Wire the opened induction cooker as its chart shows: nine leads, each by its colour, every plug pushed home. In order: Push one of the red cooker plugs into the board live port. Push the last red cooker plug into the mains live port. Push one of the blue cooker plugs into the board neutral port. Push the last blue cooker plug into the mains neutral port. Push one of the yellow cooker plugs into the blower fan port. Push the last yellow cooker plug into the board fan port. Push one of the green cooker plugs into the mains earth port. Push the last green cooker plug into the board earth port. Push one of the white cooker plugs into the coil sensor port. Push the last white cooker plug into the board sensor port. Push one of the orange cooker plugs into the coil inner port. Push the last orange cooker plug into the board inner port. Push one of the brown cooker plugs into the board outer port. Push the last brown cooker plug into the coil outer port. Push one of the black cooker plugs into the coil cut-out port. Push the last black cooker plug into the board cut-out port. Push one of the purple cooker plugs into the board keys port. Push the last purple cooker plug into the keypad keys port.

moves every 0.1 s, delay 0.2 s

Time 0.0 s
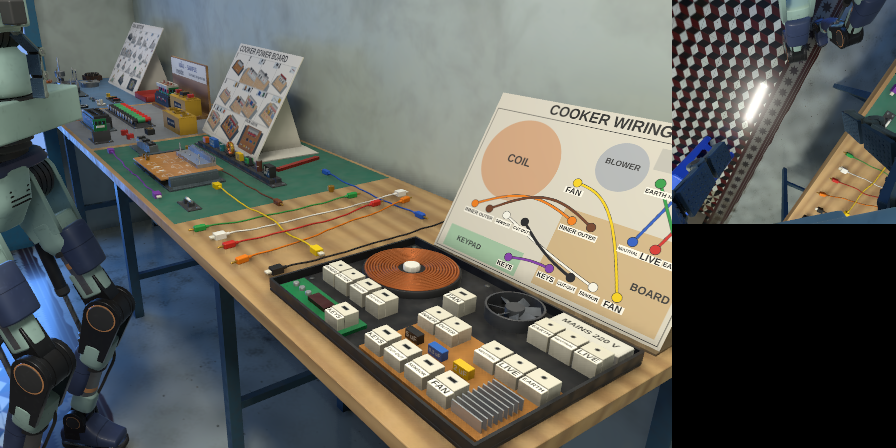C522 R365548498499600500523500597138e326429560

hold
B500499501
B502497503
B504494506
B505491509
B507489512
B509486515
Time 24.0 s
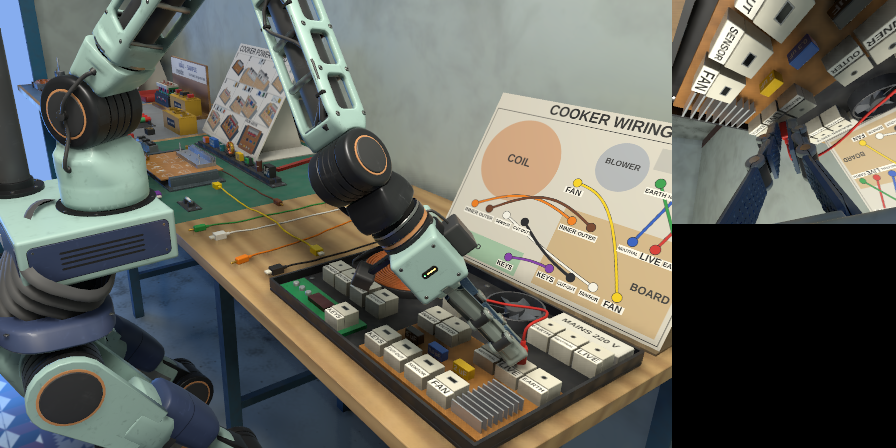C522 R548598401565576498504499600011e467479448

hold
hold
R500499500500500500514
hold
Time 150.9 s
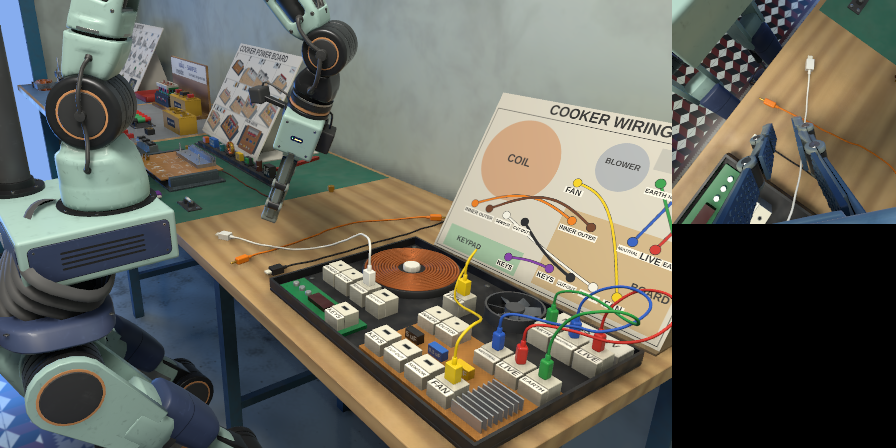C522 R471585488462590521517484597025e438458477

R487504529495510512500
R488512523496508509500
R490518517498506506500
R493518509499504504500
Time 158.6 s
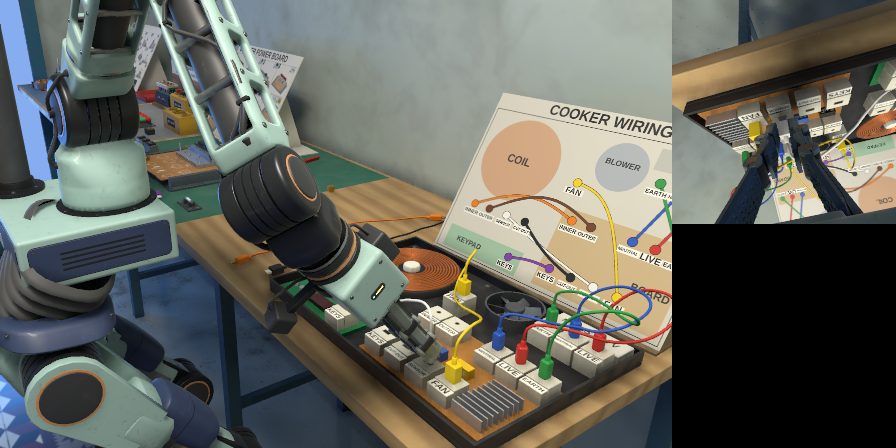C522 R523596399554576537444499583015e448480422

R500511500
R500513500
hold
hold
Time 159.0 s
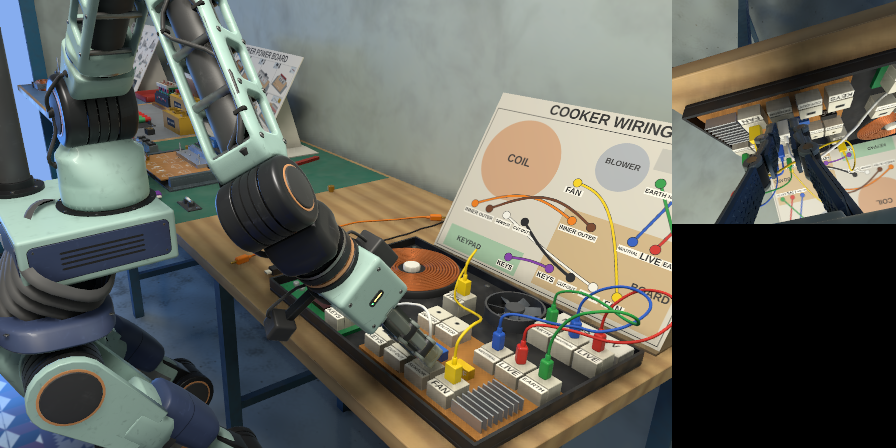C522 R523598399554575537444499583015e448482421

R500504500
R500499500
R500498500
hold
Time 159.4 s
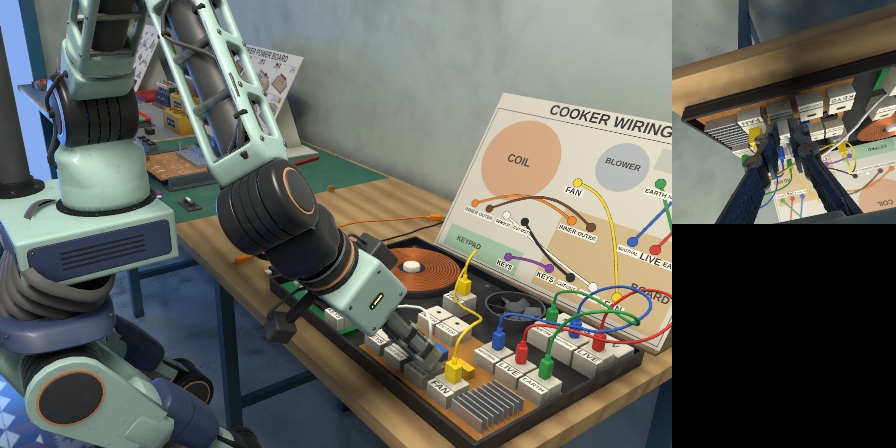C522 R523598399554576537444499583015e448481421

hold
R500499500500500500510
hold
hold
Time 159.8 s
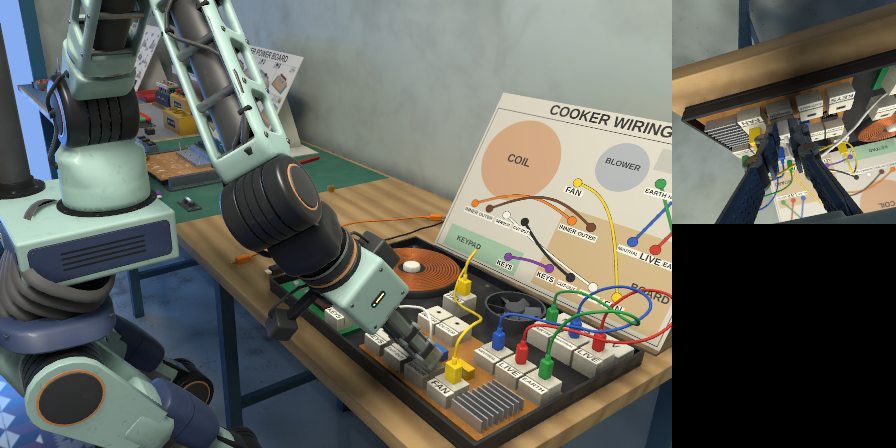C522 R523598399553576536444499583016e448481422

hold
R497496498
R491488495499500502500
R485479491497500505500
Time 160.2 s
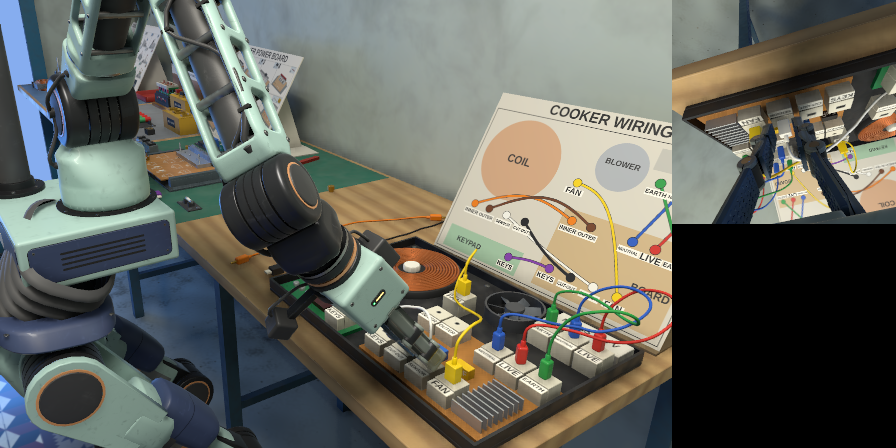C522 R522597398553576536444499583025e448480422

R482472489494499509500
R480470493493498513500
R479472502492497516500
R478476515492496517500
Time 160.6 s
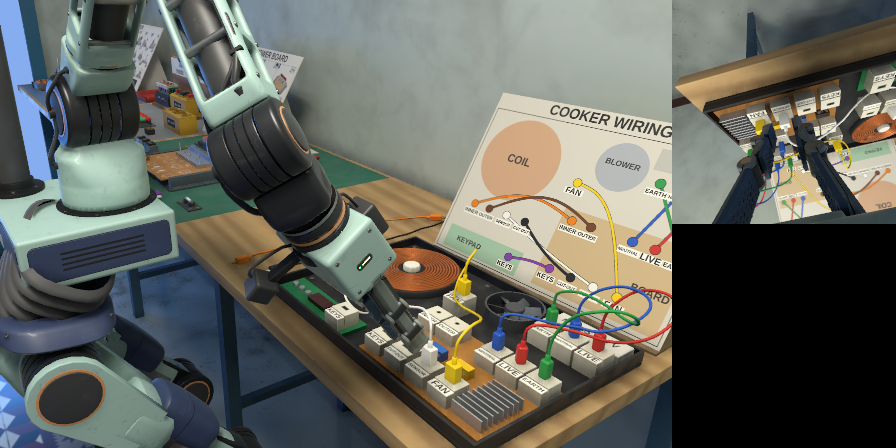C522 R515586394543585531444499583025e445473431

R477482529492496518500
R477488539493495518500
R477492546494494519500
R477496549493495519500
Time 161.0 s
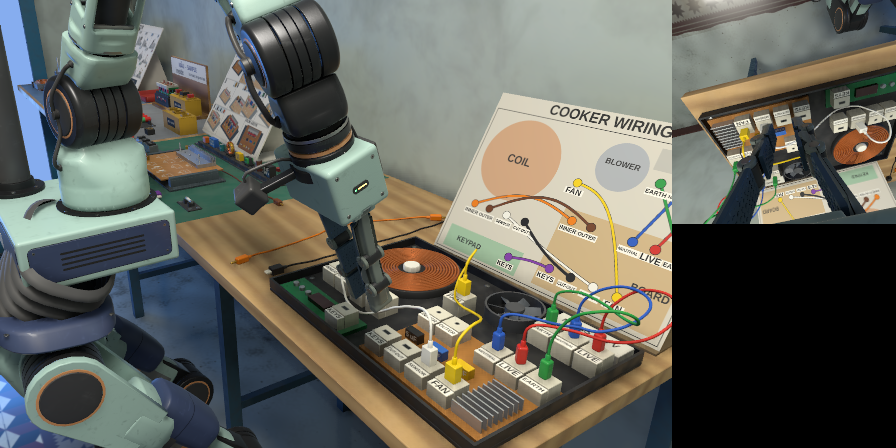C522 R505578405519596522439494579025e443464447

R478499552492496518500
R478501553492497518500
R478503552491498518500
R478506553490499518500
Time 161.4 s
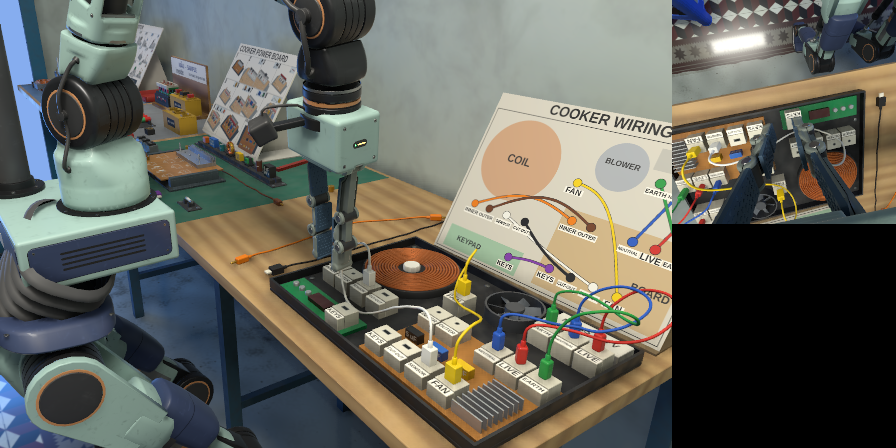C522 R495576426493599510437488577025e439459461

R478507553490499518500
R478506552490498517500
R478506552489498516500
R477506552488497515500
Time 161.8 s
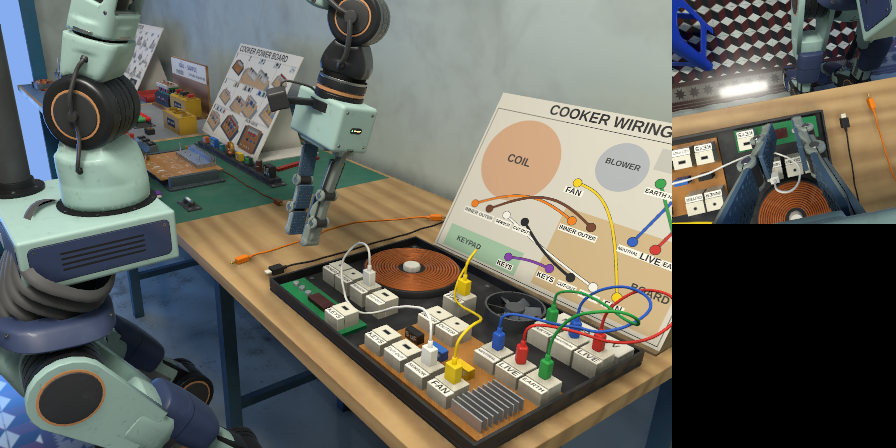C522 R485579448468595494439485578025e440459471

R477506550487496514500
R476505548486496512500
R476505547485496511500
R477508545485496509500
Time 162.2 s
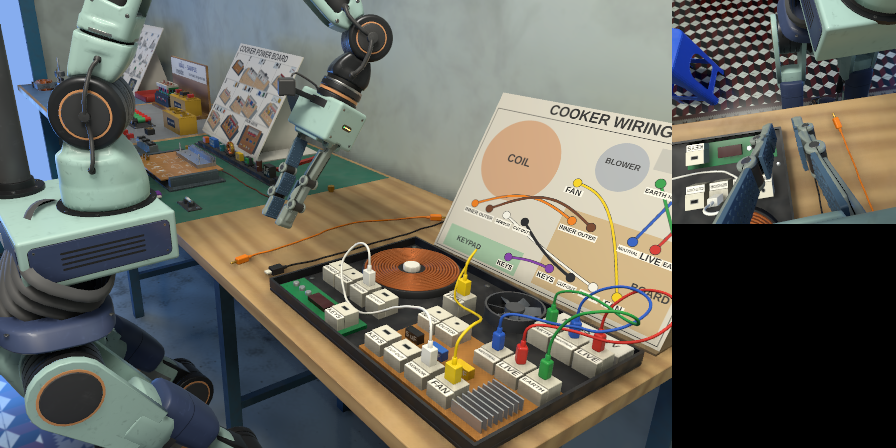C522 R475581470451583472437489577025e447461482

R477513541485496508500
R479518533488496507500
R484524523492498505500
R490524512495500503500
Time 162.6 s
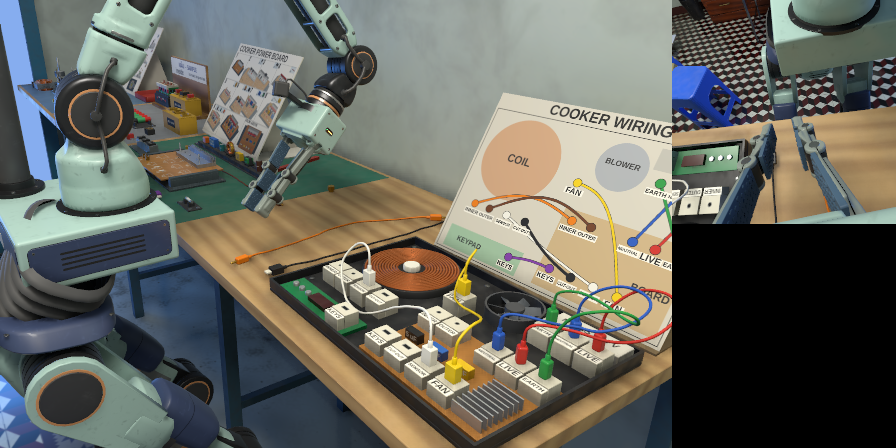C522 R465586487445568451433499574025e455469497

R495519504498500501500
R498512501
hold
hold
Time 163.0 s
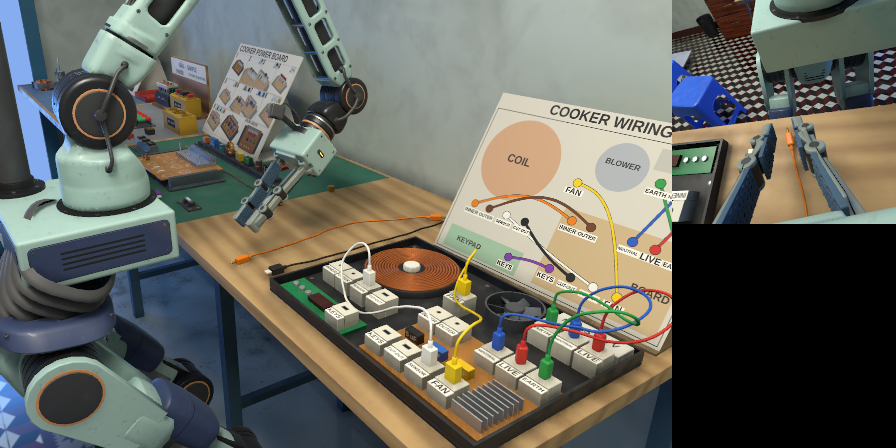C522 R462594490444564447432501573025e461475503

hold
R499506498
R497513496
R497518495
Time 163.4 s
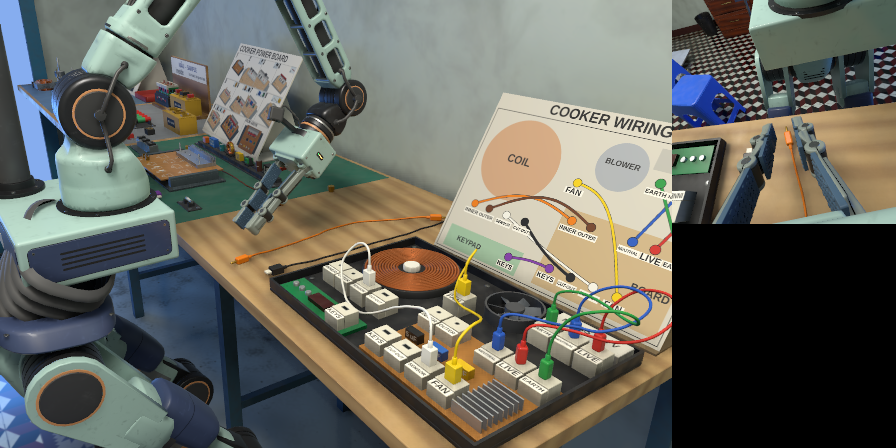C522 R462595490444564448432501574025e461475503

R497519495
R498518497
R499516499501500500500
R500511500
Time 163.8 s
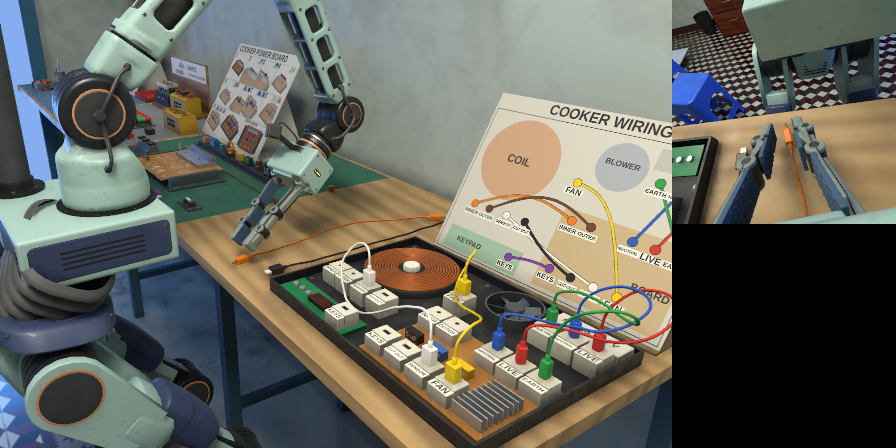C522 R461603488443564448432500574025e465480505

R500507500
hold
R501501500
hold
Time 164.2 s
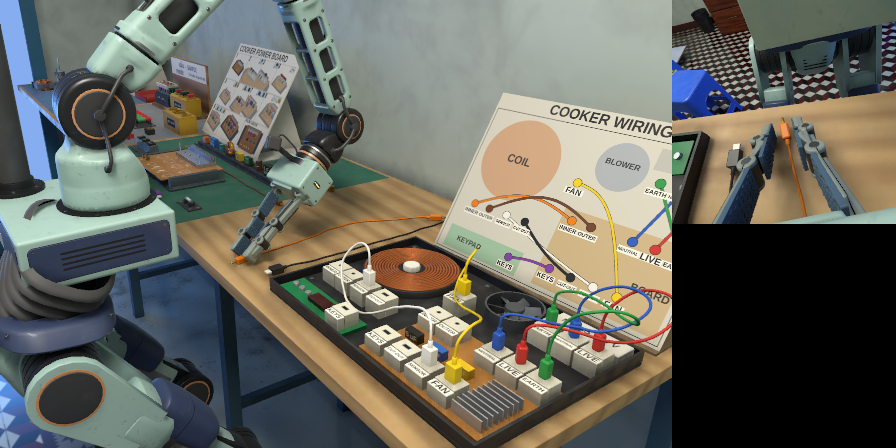C522 R461607488443564448432500574025e467482506

R500500500
R500500500500500500475
R500500500
hold
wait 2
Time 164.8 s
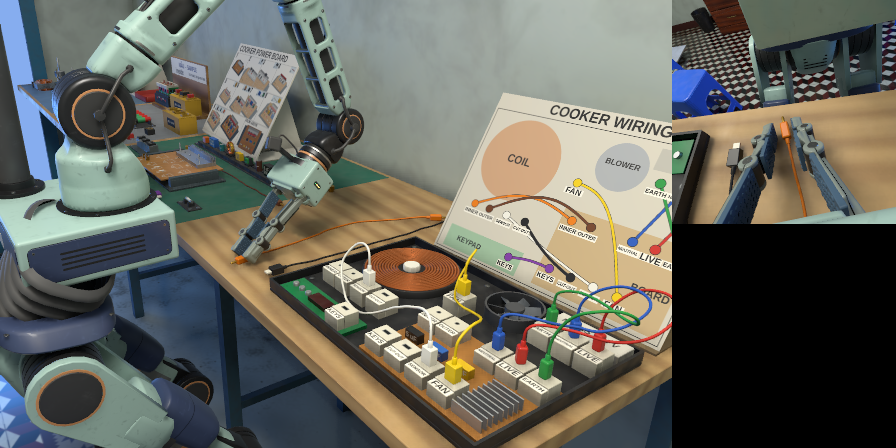C522 R461607488443564448432500574013e467482506

hold
R499498501
R496490503
R492481507501498500500
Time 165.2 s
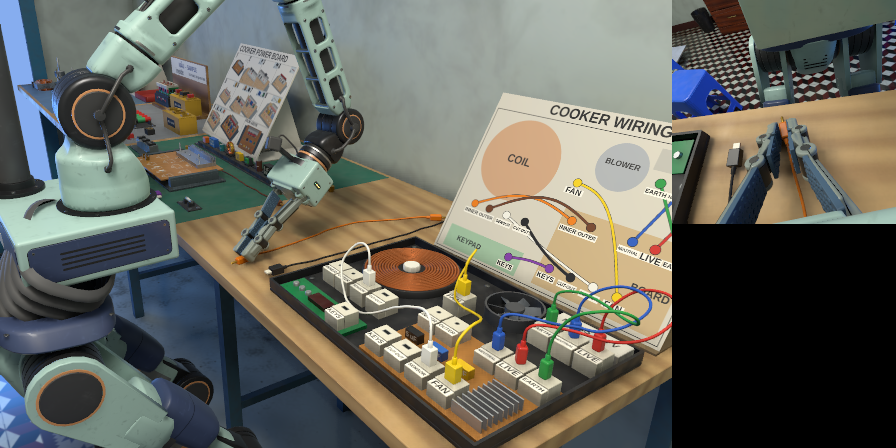C522 R461607488443564448432500574011e467482506

R486473511503496501500
R480467514505494501500
R475463516506491502500
R470460518507489503500
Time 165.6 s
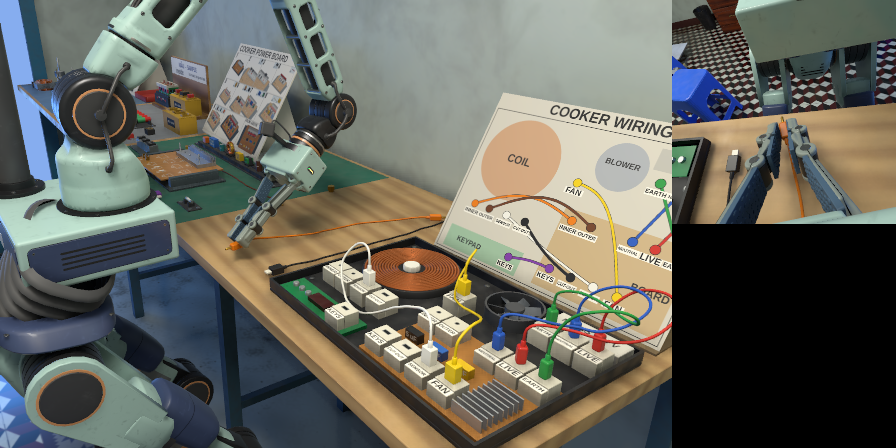C522 R456597492446566448429497571011e457472503

R468458519508489504500
R468458518509489504500
R473460518511488504500
R480462516513487503500
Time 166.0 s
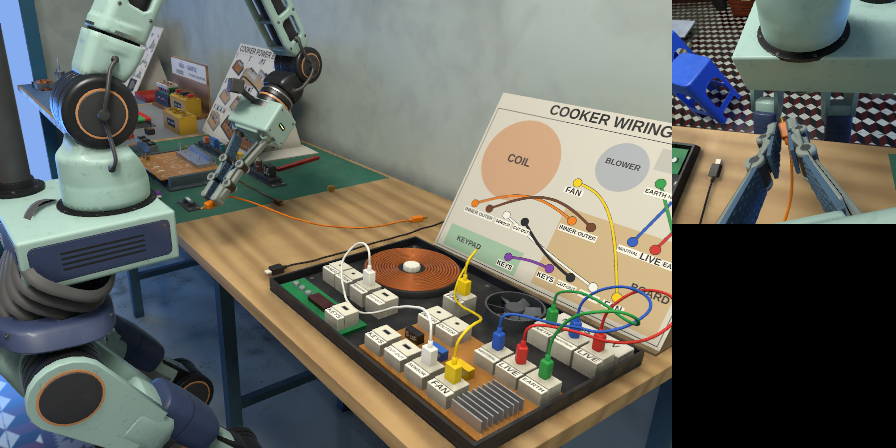C522 R444580499453571448419488557011e437460495

R494468511514488502500
R509476506516490500500
R526486501517493499500
R537495496518495497500
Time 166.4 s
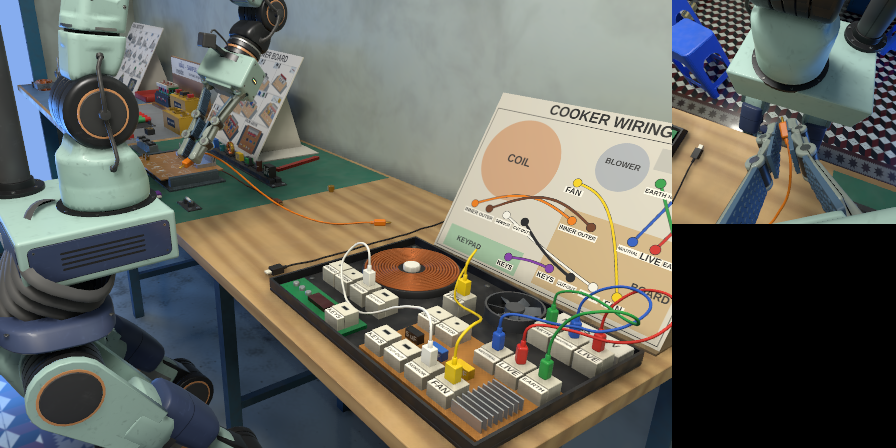C522 R438565505460580454410477537011e419454483

R544501490518497495500
R547505484518499493500
R547509479517501493500
R546512474517502492500
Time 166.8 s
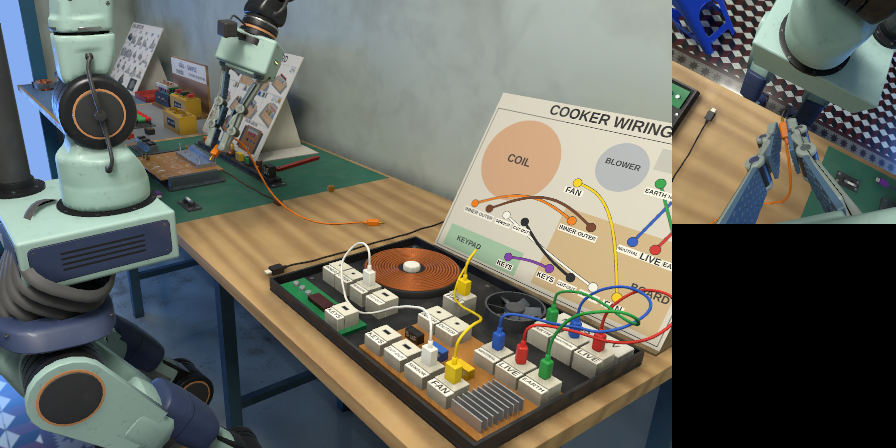C522 R454563502466591476407472524011e414453478

R542514469516504491500
R539516465515506490500
R537519462514507489500
R535520461514508489500
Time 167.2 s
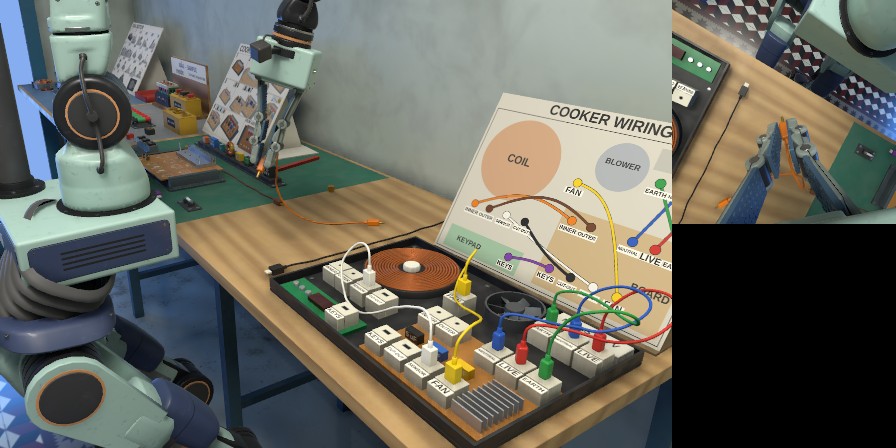C522 R473568491476597502405476522011e417453475

R531520463513509489500
R528520467513510489500
R523520471513510488500
R518520475512510488500
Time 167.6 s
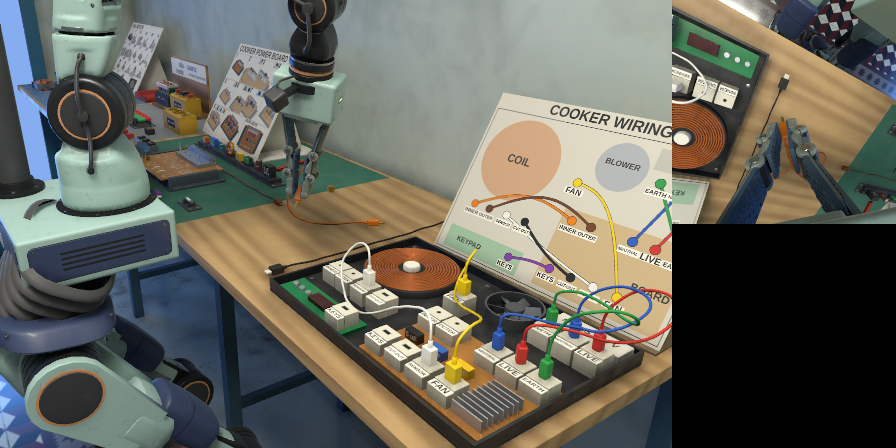C522 R487577475492596525406484529011e427455473

R513520481512511489500
R510519486512511489500
R508518489511510489500
R505516491509509490500
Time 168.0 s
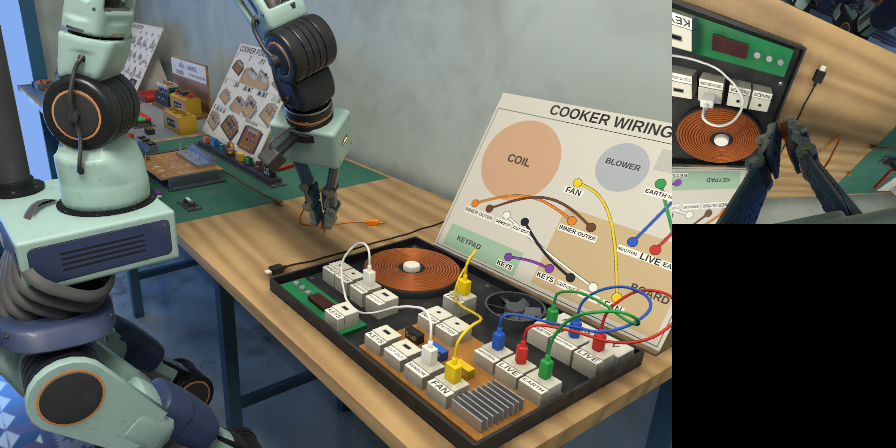C522 R494585466512589544409492541011e437458466

R504512493508508492500
R504509495507506493500
R503506498505503495500
R502503500503501497500
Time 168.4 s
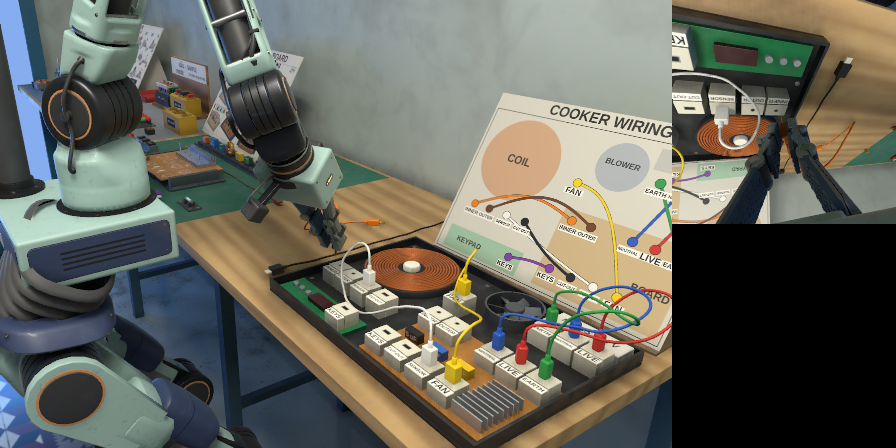C522 R497591462530579553415498552011e445462459

hold
R500500500
hold
hold
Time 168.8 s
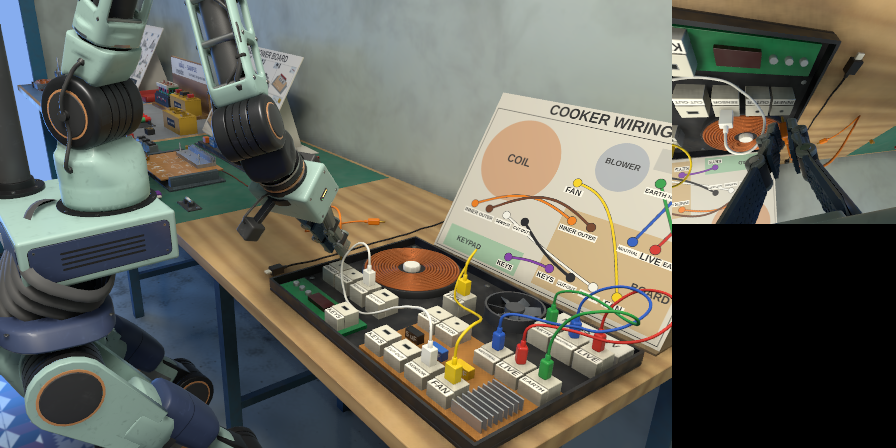C522 R498593462534576555415499553011e446463457

hold
hold
hold
hold
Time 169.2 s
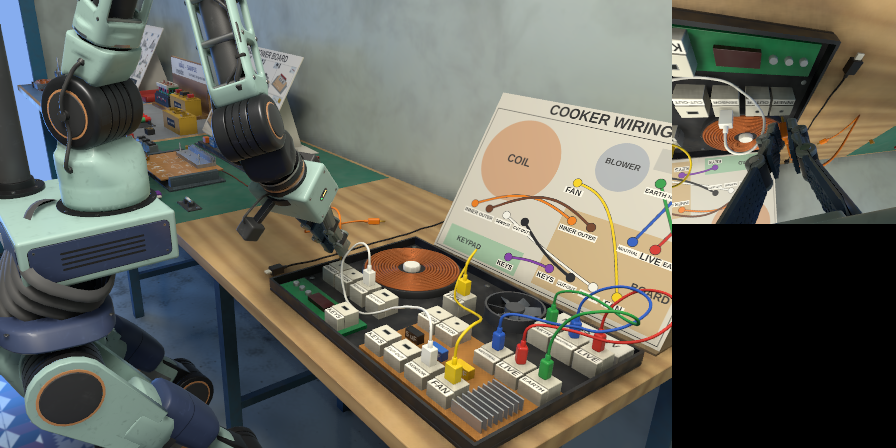C522 R498593462534576555415499553011e446463457

hold
hold
hold
hold
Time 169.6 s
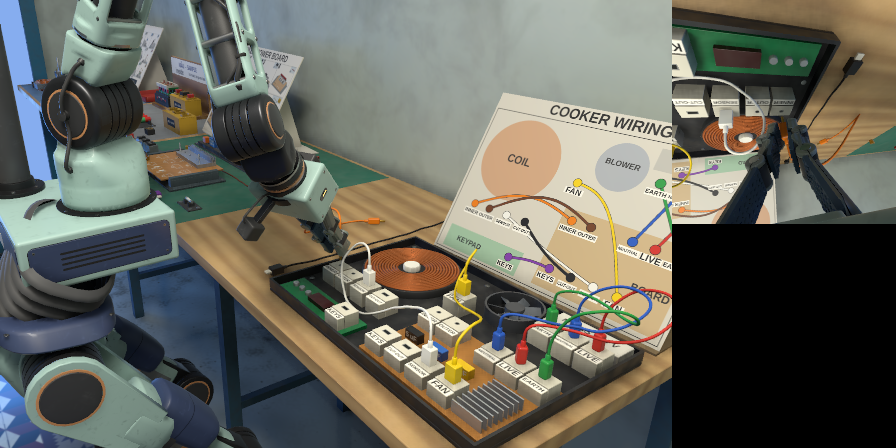C522 R498593462534576555415499553011e446463457

hold
hold
hold
hold
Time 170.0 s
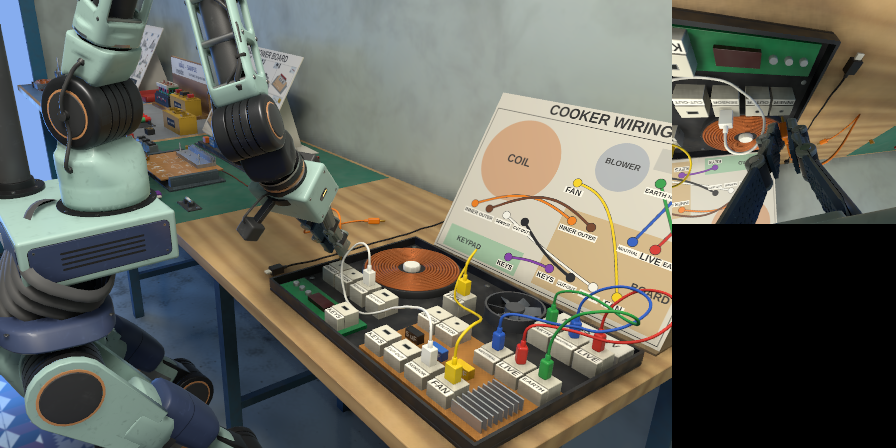C522 R498593462534576555415499553011e446463457

hold
hold
hold
hold
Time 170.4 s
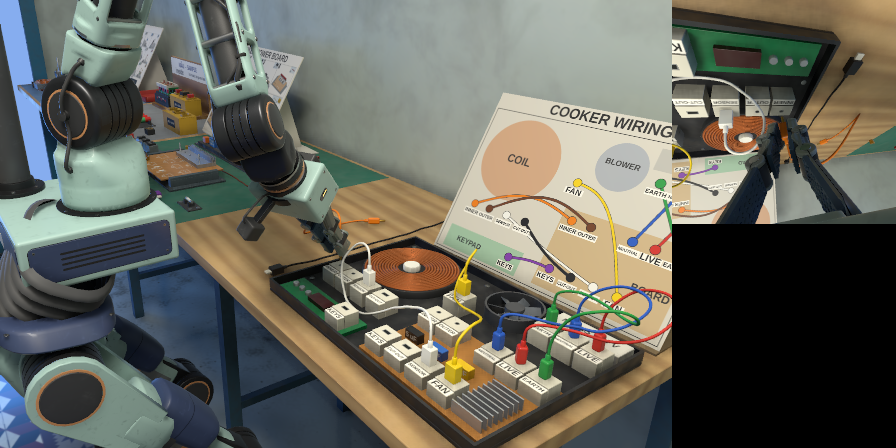C522 R498593462534576555415499553011e446463457

hold
hold
hold
hold
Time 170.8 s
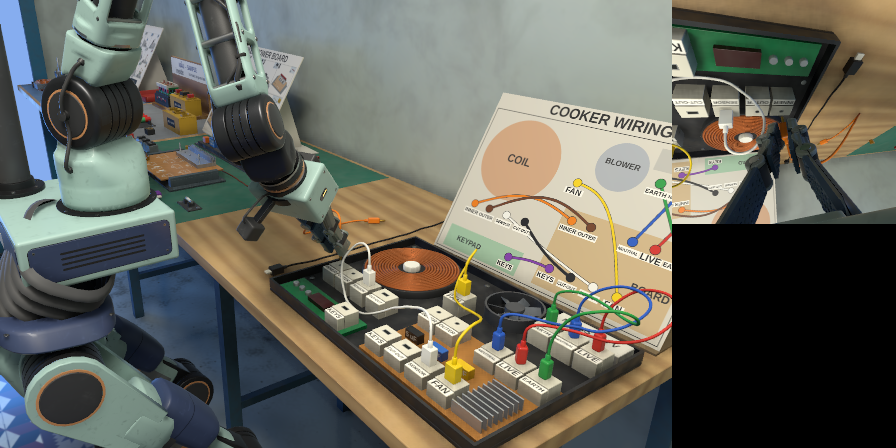C522 R498593462534576555415499553011e446463457

hold
hold
hold
hold
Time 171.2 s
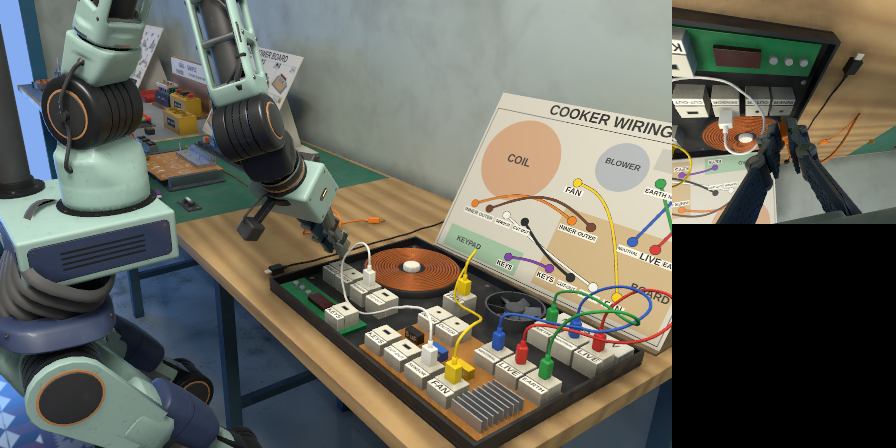C522 R498593462534576555415499553011e446463457

hold
hold
hold
hold
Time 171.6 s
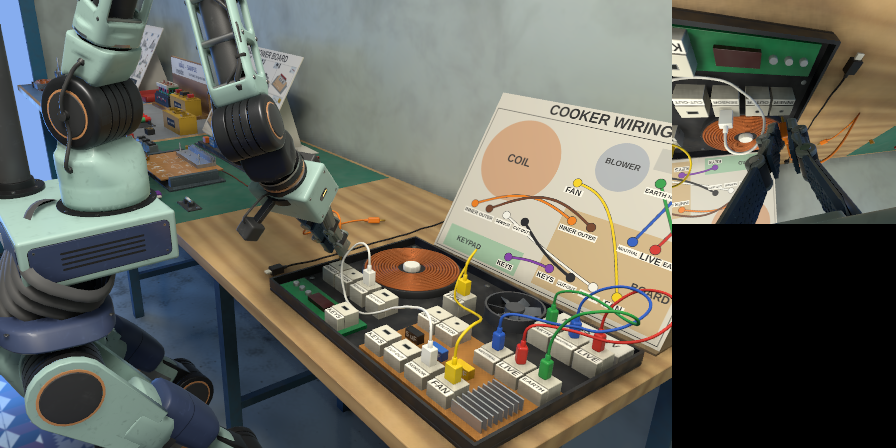C522 R498593462534576555415499553011e446463457

hold
hold
hold
hold
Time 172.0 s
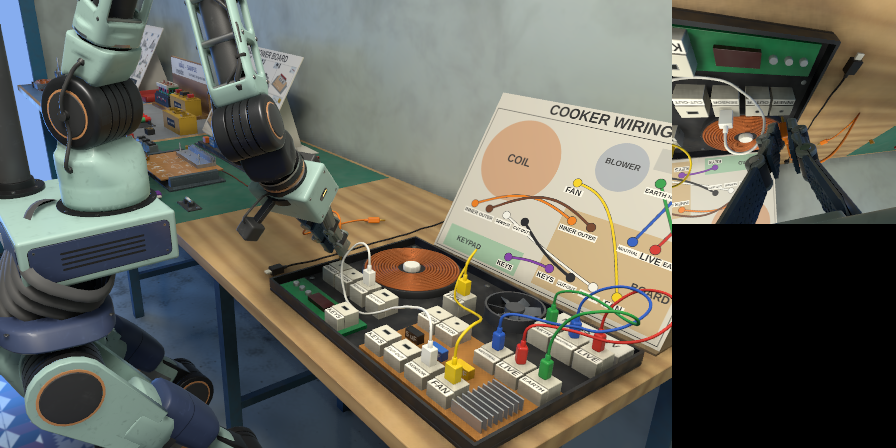C522 R498593462534576555415499553011e446463457

hold
hold
hold
hold
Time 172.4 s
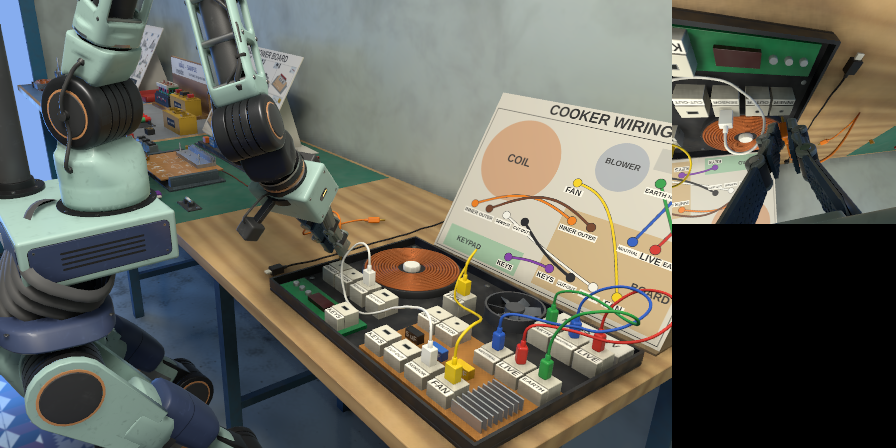C522 R498593462534576555415499553011e446463457

hold
hold
hold
hold
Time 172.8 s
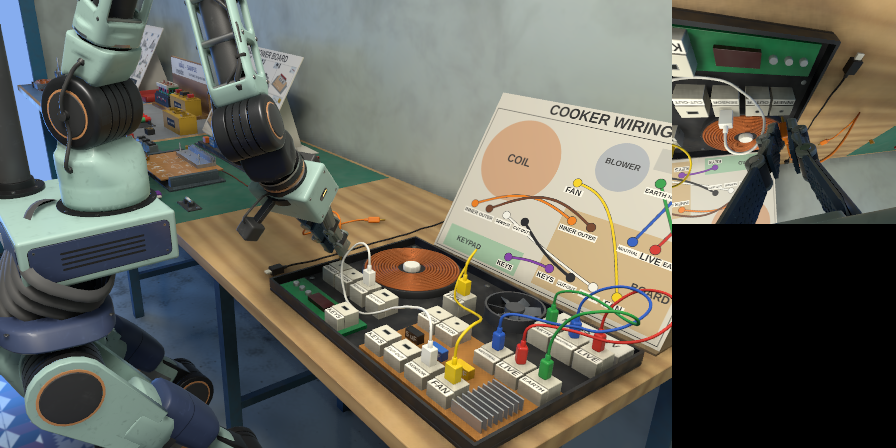C522 R498593462534576555415499553011e446463457

hold
hold
hold
hold
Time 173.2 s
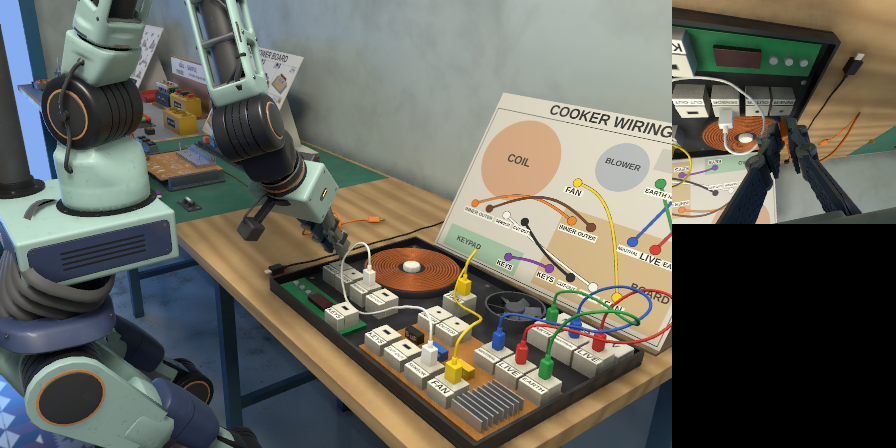C522 R498593462534576555415499553011e446463457

hold
hold
hold
hold
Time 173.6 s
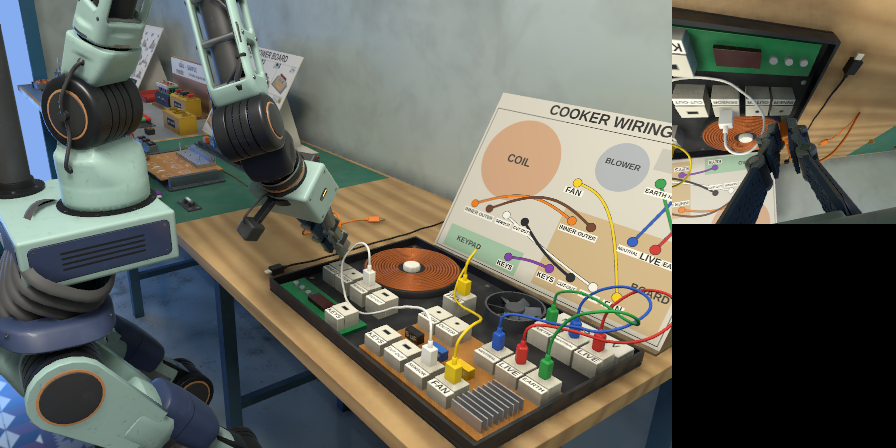C522 R498593462534576555415499553011e446463457

hold
hold
hold
hold
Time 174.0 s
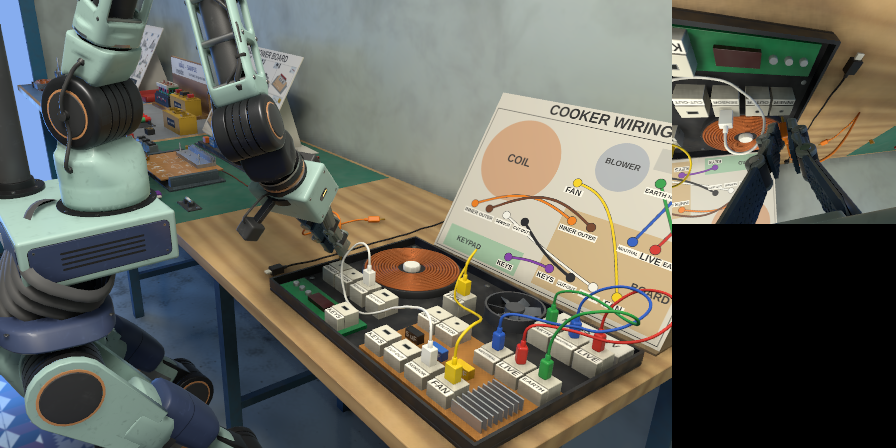C522 R498593462534576555415499553011e446463457

hold
hold
R500503501
R500506501500500499500
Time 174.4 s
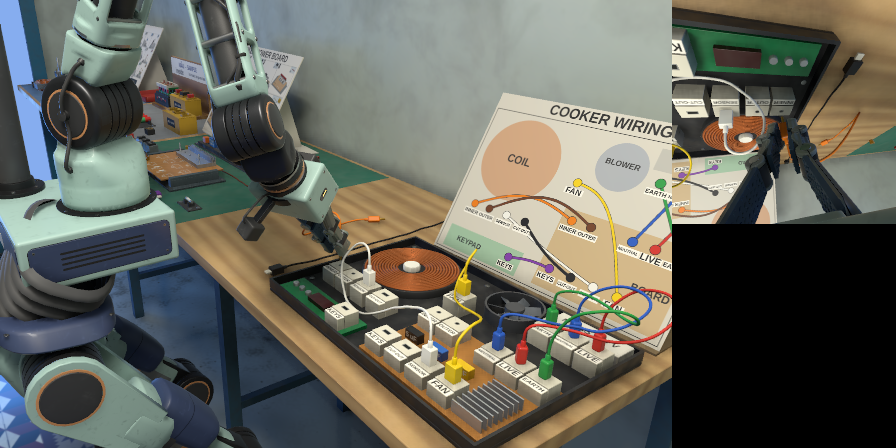C522 R498593462534576555415499553011e446463457

R500507501
R500505500
R500504500
R500505500
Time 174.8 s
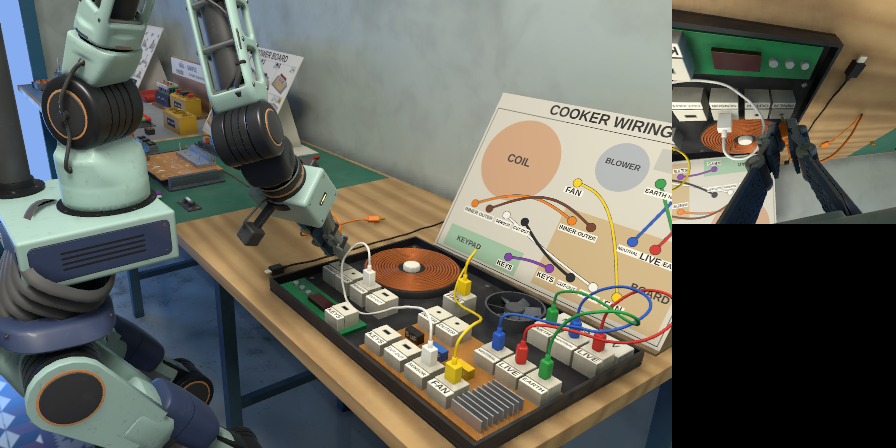C522 R497595463535576556415500553011e448464456

R500508500
R500510500
R500511500
R500513501
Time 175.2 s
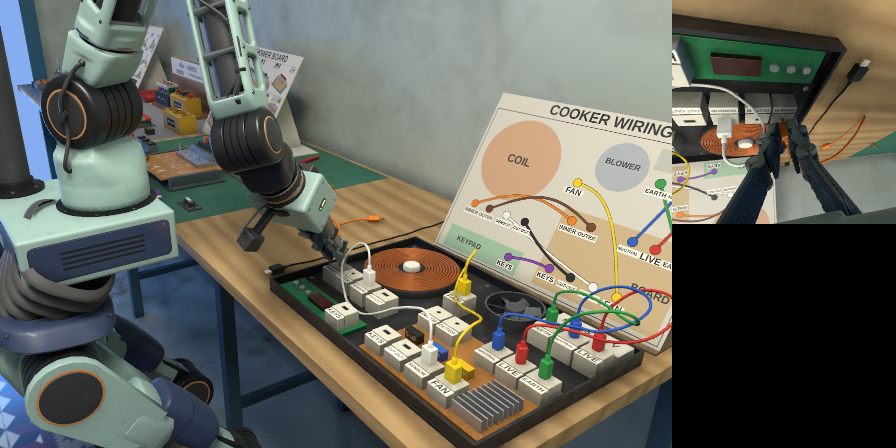C522 R497597462535575556415500553011e450465454

hold
hold
R500504500
R500500500
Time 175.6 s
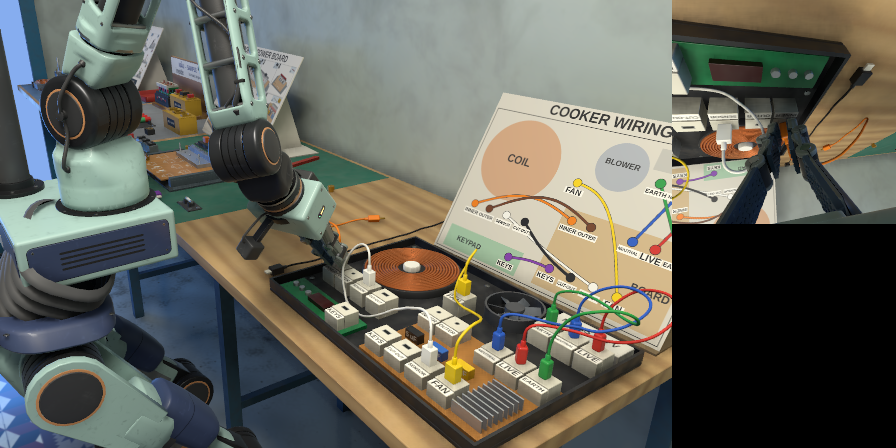C522 R497598462536574557415500553011e452466453

R500499500
hold
R500499500
hold
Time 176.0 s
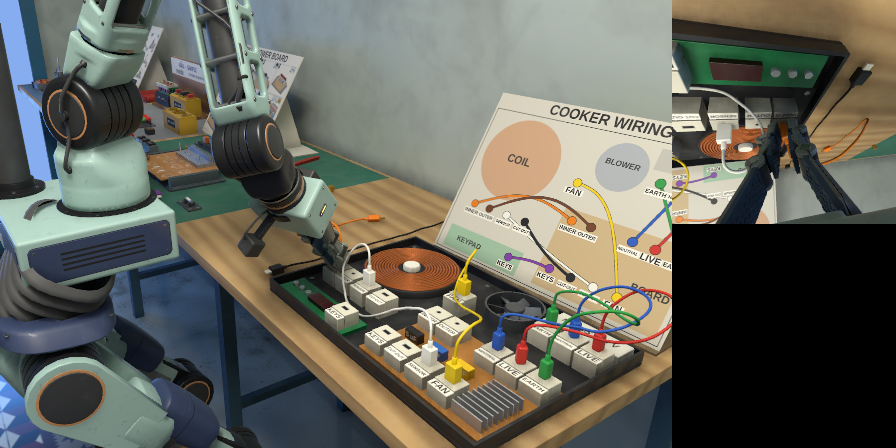C522 R498598463535576555415500553011e451466454

hold
hold
hold
hold
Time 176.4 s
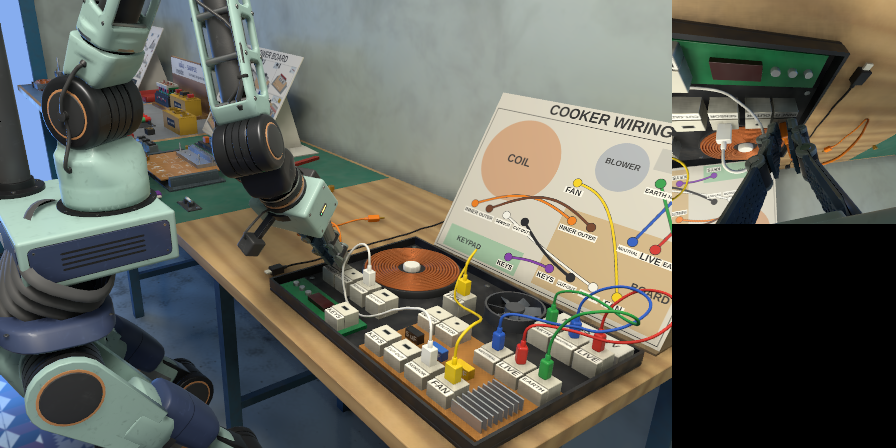C522 R498598463535576555415500553011e451465454

hold
hold
hold
hold
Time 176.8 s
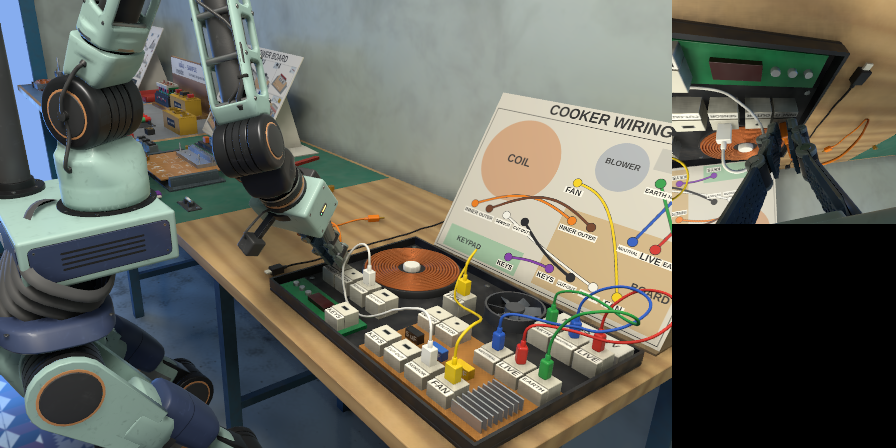C522 R498598463534576555415500553011e451465455

hold
hold
hold
hold
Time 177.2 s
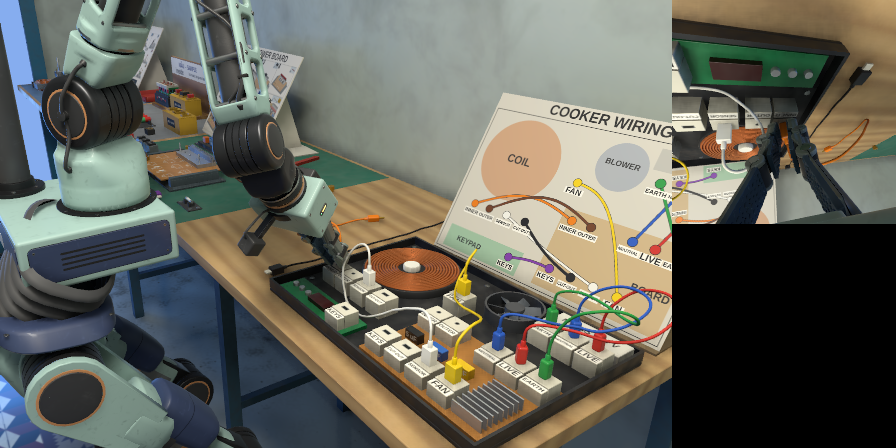C522 R498598463534576555415500553011e451465455

hold
hold
hold
hold
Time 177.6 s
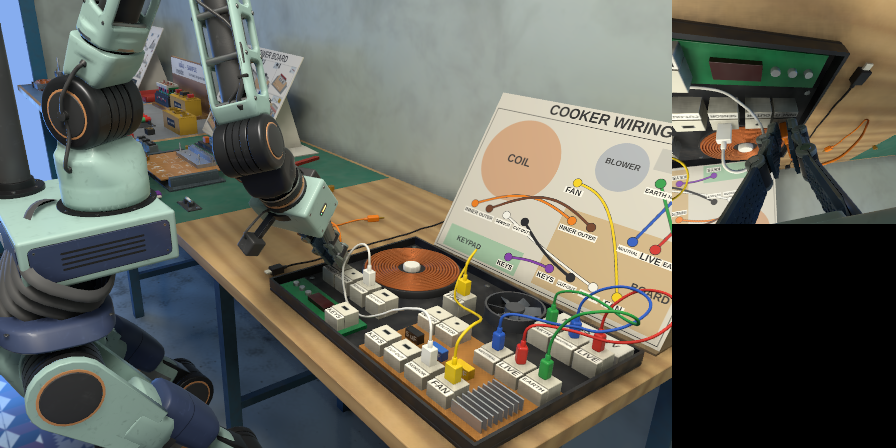C522 R498598463534576555415500553011e451465455

hold
R499499500500500500514
hold
hold
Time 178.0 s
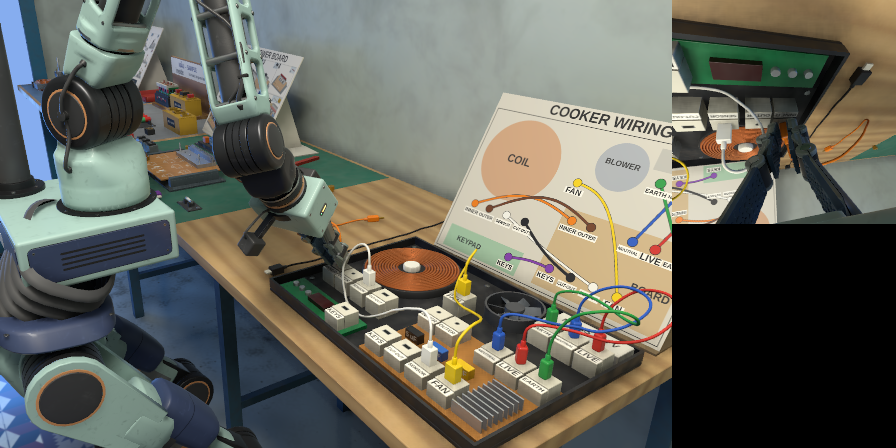C522 R498598463534576555415500553011e450465455

hold
hold
hold
R499497497499500500500
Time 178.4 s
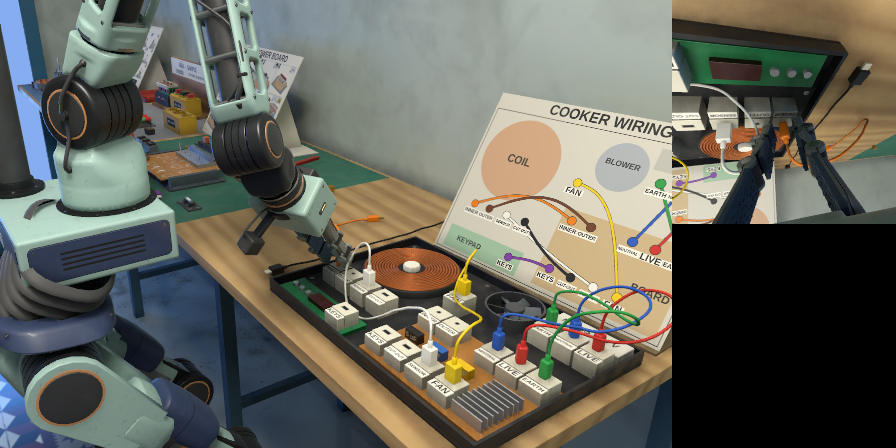C522 R497598463534576555415500553025e450465455

R496489492497501502500
R491480487495501503500
R488472483495501503500
R489468482494499503500
R495469487490495502500
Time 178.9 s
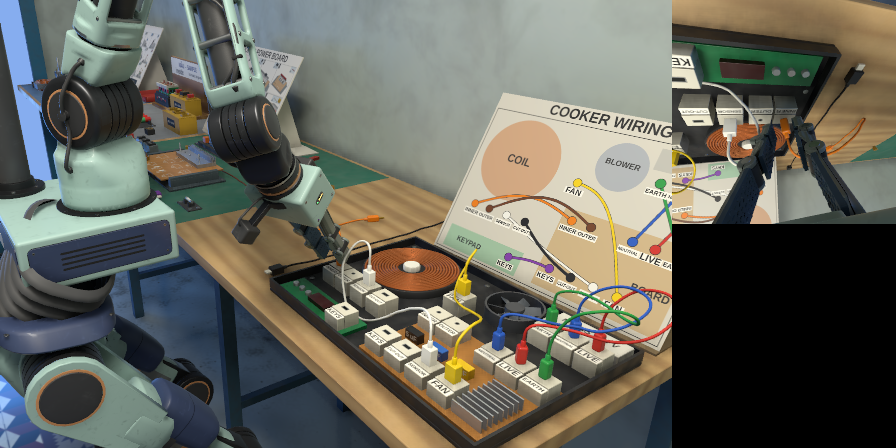C522 R495592458533580551416500554025e440460459

R502476495487491501500
R507484503486488500500
R510491507486487499500
R511495510486487498500
